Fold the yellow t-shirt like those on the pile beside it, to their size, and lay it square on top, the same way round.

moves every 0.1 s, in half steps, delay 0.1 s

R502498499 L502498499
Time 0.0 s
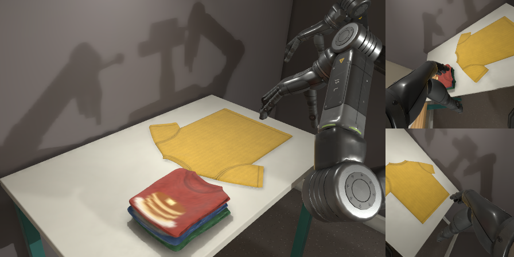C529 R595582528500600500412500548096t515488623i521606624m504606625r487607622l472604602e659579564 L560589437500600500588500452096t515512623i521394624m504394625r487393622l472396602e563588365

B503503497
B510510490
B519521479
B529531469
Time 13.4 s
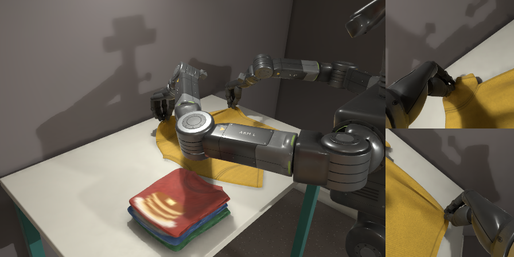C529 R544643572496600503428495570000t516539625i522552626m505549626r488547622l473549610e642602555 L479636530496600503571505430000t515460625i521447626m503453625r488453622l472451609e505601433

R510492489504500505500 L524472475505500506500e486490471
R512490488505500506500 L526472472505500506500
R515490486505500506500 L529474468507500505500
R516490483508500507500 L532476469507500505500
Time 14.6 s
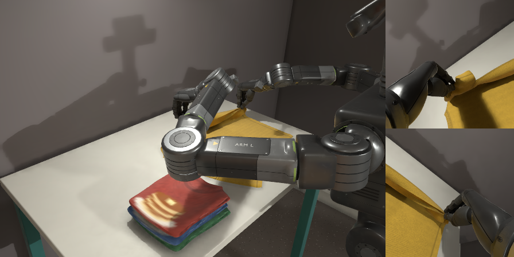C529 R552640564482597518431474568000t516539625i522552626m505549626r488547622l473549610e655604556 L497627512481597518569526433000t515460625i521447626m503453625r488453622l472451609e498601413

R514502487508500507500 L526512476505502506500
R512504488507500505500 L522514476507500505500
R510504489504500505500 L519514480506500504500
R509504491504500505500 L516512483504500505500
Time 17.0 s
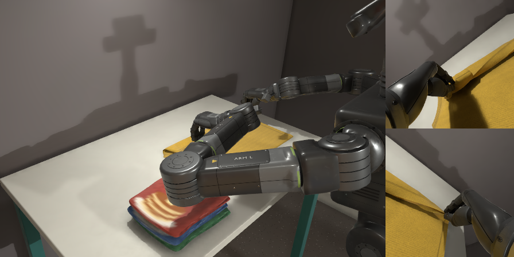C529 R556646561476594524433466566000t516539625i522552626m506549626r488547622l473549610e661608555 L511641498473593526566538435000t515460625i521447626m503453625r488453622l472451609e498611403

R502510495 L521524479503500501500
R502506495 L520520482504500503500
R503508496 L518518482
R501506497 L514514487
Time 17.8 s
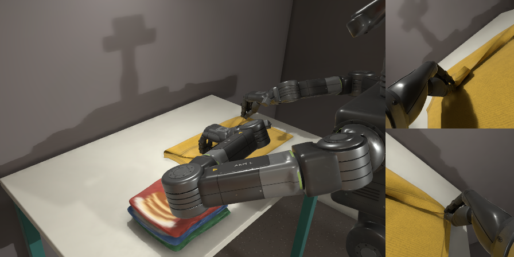C529 R556648560476594524433466566000t516539625i522552626m506549626r488547622l473549610e661610554 L517648493471591529565541436000t515459625i521447626m503453625r488453622l472451609e499616400

R502500499
L499498498
L497498499
R498498501 L496498502
R497498504 L495498504
R495498504 L492496506
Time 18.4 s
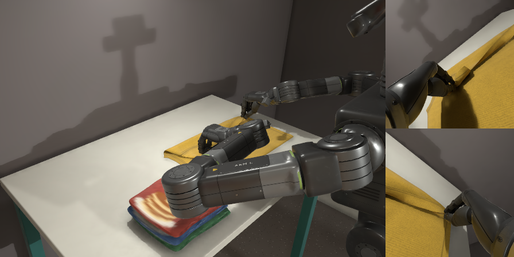C529 R556649560476594524433466566000t516539625i522552626m506549626r488547622l473549610e661610554 L516648493471591528565541436000t515459625i521447626m503453625r488453622l472451609e499616400

R494498505 L490496507
R494498505 L491496509
R495498507 L491498509
R495498507 L491496509
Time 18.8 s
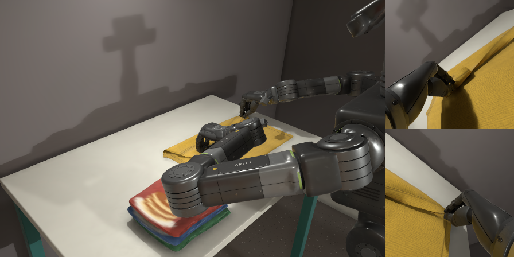C529 R555649562476594524433466566000t516539625i522552626m506549626r488547622l473549610e660610554 L515648495471591528565541436000t515459625i521447626m503453625r488453622l472451609e499616400

R495498504 L492496506
R496498502 L494496505
R496498502 L495498503
L498498501
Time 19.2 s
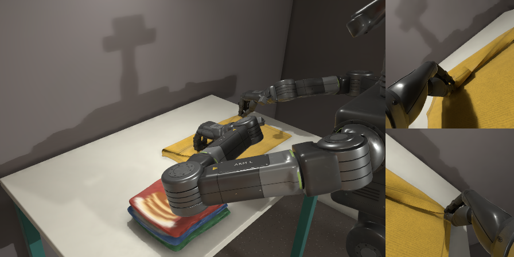C529 R554649563476594524433466566000t516539625i522552626m506549626r488547622l473549610e659610554 L513647497471591528565541436000t515459625i521447626m503453625r488453622l472451609e499616401

hold
R502498499
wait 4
R502500499
hold
hold
hold
R500498500 L496490502499500498500
R500496500 L494480505496500497500e495482507
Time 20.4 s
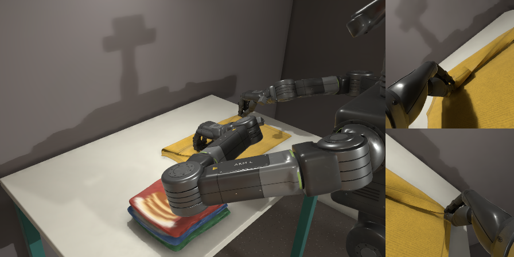C529 R553649563476594524433466566000t516539625i522552626m506549626r488547622l473549610e659610554 L513647497471591528565541436000t515459625i521447626m503453625r488453622l472451609e499616401

R500494500499500498500 L489470510496500495500e494474510
R500492500 L486468513496500495500e494476512
R498490501497500499500 L484464517496500495500e495476513
R498490501497500499500 L483464519495500494500
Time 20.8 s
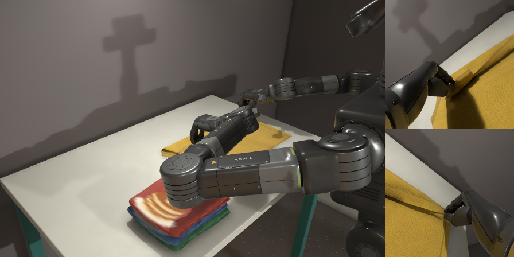C529 R553648563477594523433467566000t516539625i522552626m506549626r488547622l473549610e659609555 L510642499474593525567536435000t515459625i521447626m503453625r488453622l472451609e498611402

R496490502497500499500 L477462522494500492500
R496490502498500496500 L472462525492500493500
R495488504498500496500 L466462532492500493500
R494486505496500497500 L464462535492500493500
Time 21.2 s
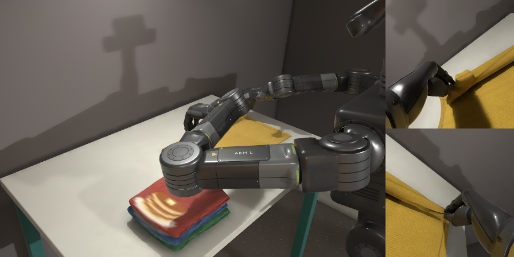C529 R552646564479595521432470567000t516539625i522552626m506549626r488547622l473549610e657608555 L504634505480596520568528433000t515459625i521447626m503453625r488453622l472451609e497605407

R492488506496500497500 L460468537492500493500
R492490506496500495500 L459472540495500494500
R492494506496500495500 L460482537495500494500e504480531
R493494508 L464490535495500494500
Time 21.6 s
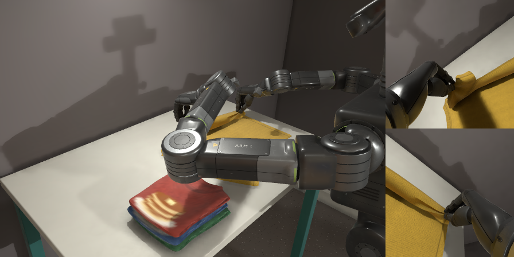C529 R551645566481596518431474568000t516539625i522552626m506549626r488547622l473549610e656607555 L497629512484598515570522432000t515459625i521447626m503453625r488453622l472451609e498602412

R493496508498500496500 L467496529496500495500
R494496505496500497500 L471498527496500495500
R493498503496500497500 L474500524
R495498504496500497500 L477500522498500496500
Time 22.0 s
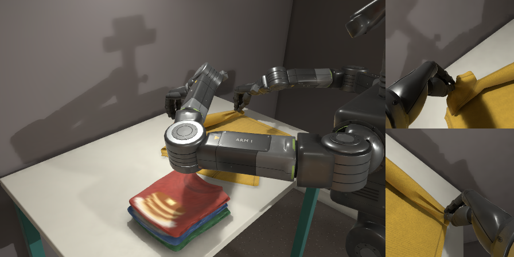C529 R549645567483597516431477569000t516539625i522552626m506549626r488547622l473549610e653606555 L490629519488599511570516431000t515459625i521447626m503453625r488453622l472451609e499600419

R495498503 L482502518
R497496504499500498500 L486500511499500498500
L494500505
L498498501
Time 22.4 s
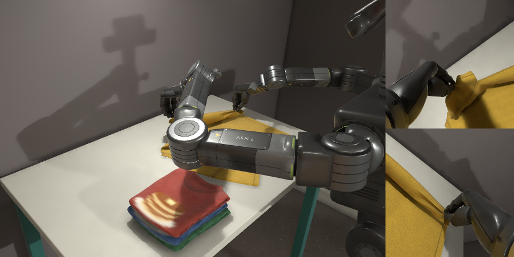C529 R548645568485598515430479569000t516539625i522552626m506549626r488547622l473549610e652605555 L486630523490599510571514431000t515459625i521447626m503453625r488453622l472451609e500600422

hold
R501498497
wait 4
R503498496 L505498493
R503500496 L510500489502500504500
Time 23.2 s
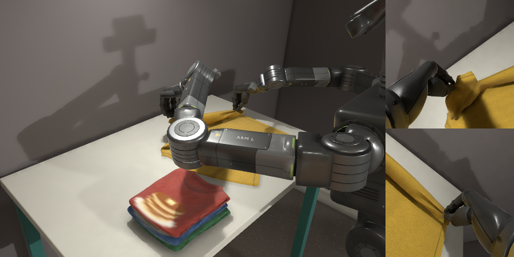C529 R548645568485598515430479569000t516539625i522552626m506549626r488547622l473549610e652605555 L486630523490599510571514431000t515459625i521447626m503453625r488453622l472451609e500600422

R505500496503500501500 L516500483504500505500
R505500496504500503500 L519502480504500505500
R504500494 L520504477504500505500
R505502496504500503500 L523508478504500505500e494506478
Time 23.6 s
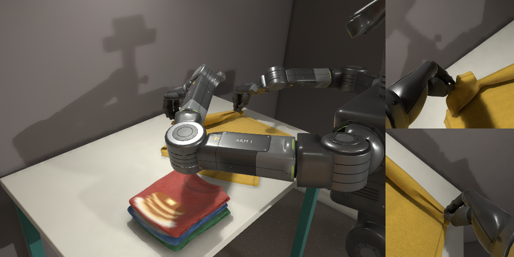C529 R549645568484597516431477568000t516539625i522552626m506549626r488547622l473549610e653606555 L490630519487598513570518431000t515459625i521447626m503453625r488453622l472451609e499601419

R505502493504500503500 L524510475505500506500e496506478
R507502492504500503500 L525510474505500506500e495510476
R505500493504500505500 L529514473507500505500e497514475
R505504493 L528518471507500505500
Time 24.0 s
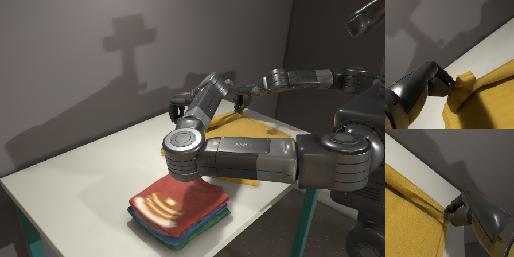C529 R550646567482597518431474568000t516539625i522552626m506549626r488547622l473549610e654607555 L494633515482597517569524432000t515459625i521447626m503453625r488453622l472451609e498602414

R505502493503500505500 L526518472508500507500
R507504492504500505500 L526522472506500508500
R508504494 L527524474505500506500
R508502494504500503500 L527524474505500506500
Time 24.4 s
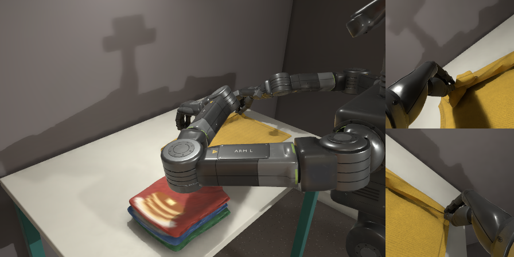C529 R551647565479596521432470567000t516539625i522552626m506549626r488547622l473549610e656608555 L500637509477595522568531433000t515459625i521447626m503453625r488453622l472451609e498606409

R508502494 L524524477507500505500
R505502493504500503500 L524524477505500506500
R505502493 L521522479504500505500
R505504493502500504500 L519520480504500503500
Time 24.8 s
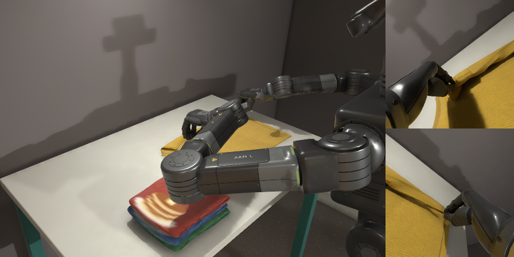C529 R552648564477595523433468566000t516539625i522552626m506549626r488547622l473549610e658609555 L505643504473593526566537435000t515459625i521447626m503453625r488453622l472451609e498612404

R506502495 L516518483504500503500
R505502496501500502500 L515516484502500504500e501508493
R505500496503500501500 L514514487502500504500e499504494
R505502496 L510510489
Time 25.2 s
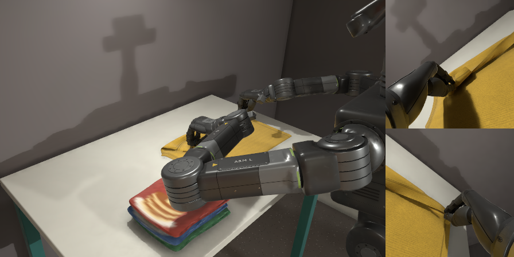C529 R553649564476594524433466566000t516539625i522552626m506549626r488547622l473549610e659610554 L508647502471592528565540436000t515459625i521447626m503453625r488453622l472451609e498614403

R503500496 L507506492
hold
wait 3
R501498497i496476488 Lt505461479m502511494
R503498496t502527487i498486494m499496496r499506500l498505500 L503498496t503473487i499514494m502503497r499495500l499495501
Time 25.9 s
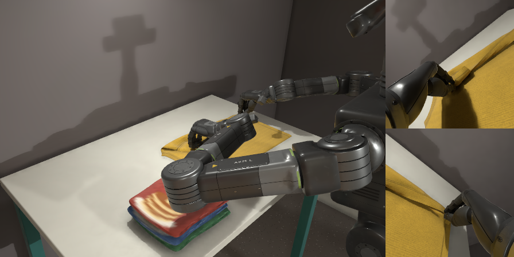C529 R553649563476594524433466566000t516540625i522552626m506549626r488547622l473549610e659610554 L509648501471592528565540436000t515459625i521447626m503453625r488453622l472451609e499615402

R505498496t500503497i499504500m498510500r500513500l498514501 Lt501497496i500495499m500488500r499487501l499488501
R505498496t499486499i499515499m499516500r499520500l500521500 L505498496t499515500i500491499m499481500r500479500l499479501
R505496496t499482501i499517499m500514500r500515500l501517500 L505496496t499519500i500484499r500483500l500485500
R504494494t499480501i498516498m500514499r501509499l501509499 L505494493t499521501i500485499m500486500r501490499l501493499
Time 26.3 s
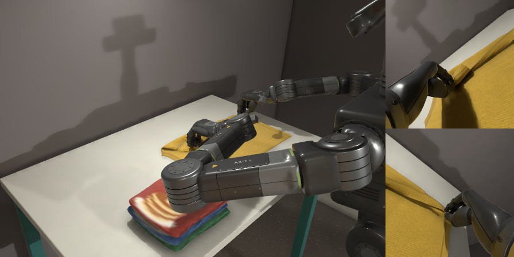C529 R554649563476594524433466566009t516536623i522560626m504561626r487562622l471565610e659610554 L509648500471592528565540436009t515464624i521441625m504439626r487437622l471436611e499615402

R505492493t499491501i499507500m500507500r501505500l501504499 L505492493t500508500i500491500m500494499r500495500l502495499
R505492493t499495500i499501500 L506492495499500498500i500498500l501496499
R507490492496500497500 L506490495498500496500t500498500r500499500
R507486492496500495500m500499500 L507486492496500495500
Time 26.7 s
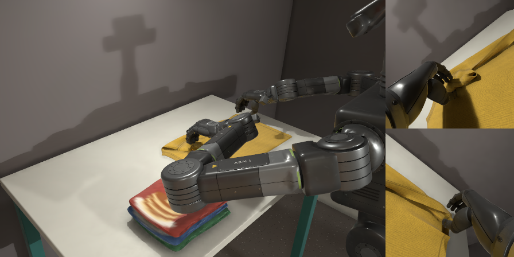C529 R555648562476594524433466566032t515523624i521571625m504570625r488569622l473572609e660610554 L510647499471592528565540436032t515477624i521429625m504430625r487430622l472429610e498614402

R509482491496500495500t500501500 L506484490495500494500i500501500
R511482490496500495500 L509480491494500492500
R510480489495500494500 L509478491492500493500
R510476489495500494500t500501500 L509476491492500493500
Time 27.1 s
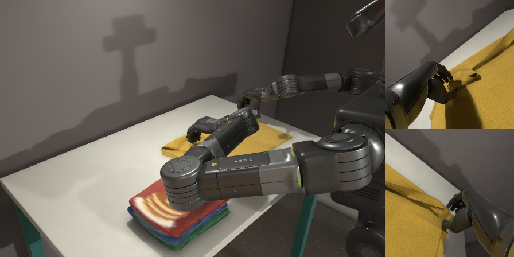C529 R556645560479596521432470567032t515523624i521570625m504569625r488569622l473572609e660608555 L511644498476594524567535434030t515476624i521430625m504430625r487430622l472428609e498612402

R512472488492500493500 L509474491492500493500
R514470487492500493500 L511470490492500493500
R515466484491498491500 L512466488491500491500
R516466483491500491500 L512468488491500491500
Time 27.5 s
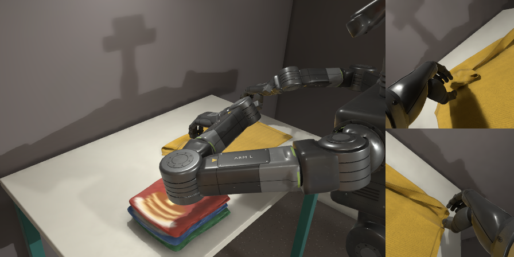C529 R559640557484598515431478569031t515524624i521570625m504569625r488569622l473572609e660603556 L514638496481597518569526432030t515476624i521431625m504430625r487430622l472428609e497608404

R510476489 L507478492495500494500
L503490496496500497500
hold
R502498499
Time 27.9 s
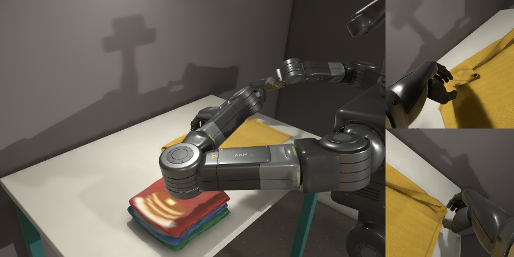C529 R561636556488598512430483569031t515524624i521570625m504569625r488569622l473572609e660602556 L515635494485598514570521431030t515476624i521431625m504430625r487430622l472428609e497606404

hold
R497498499499500498500t500494500i500506500m500506500r500507500l500506500
R486498498496500495500t500488500i500511500m500512500r500512500l500511500
R475500499494500492500t500484500i500516500m500517500r500516500l500516500
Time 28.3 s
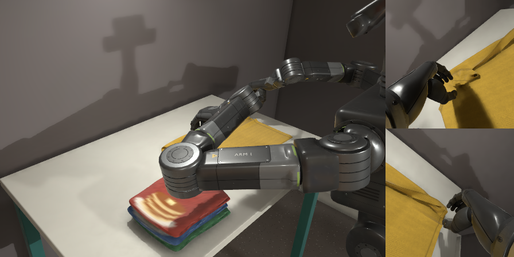C529 R560636556488599511430484569036t515521624i521573625m504572625r488573622l473575609e660602556 L515635495485598514570521431030t515476624i521431625m504430625r487430622l472428609e497606404

R468502498491500491500t500487500r500513500
R465504497491500491500
R466506499490500489500l500502500
R468510498491500491500
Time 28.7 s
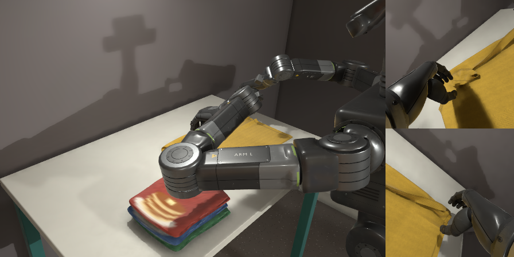C529 R554637555495600505429493570065t515507624i521587625m504587625r488588622l473589609e652601556 L515635495485598514570521431030t515476624i521431625m504430625r487430622l472428609e497606404

R471512499492500493500
R473516500492500493500
R479518501495500494500
R483520502496500495500
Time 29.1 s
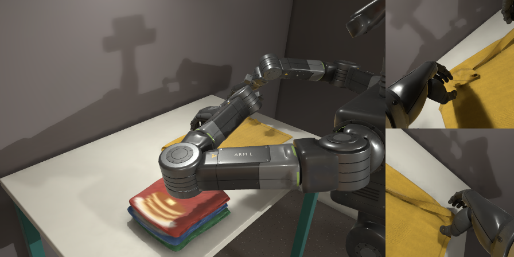C529 R547641555502600498429503570066t515506624i521587625m504587625r488588622l472590609e642602555 L515635494485598514570521431030t515476624i521431625m504430625r487430622l472428609e497606404

R488520499496500497500
R493518499
R496516500
R499512498500500500500
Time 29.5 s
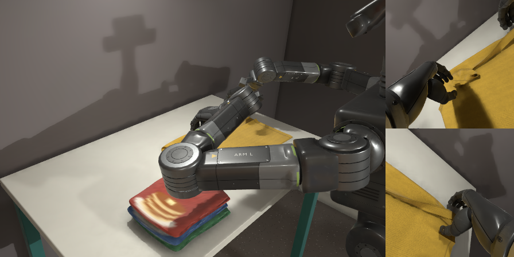C529 R545645555503600497429505570066t515506624i521587625m504587625r488588622l472590609e640603554 L515635494485598514570521431030t515476624i521431625m504430625r487430622l472428609e497606404

R505504496
R510498493
R514498491500500500500
R517500490
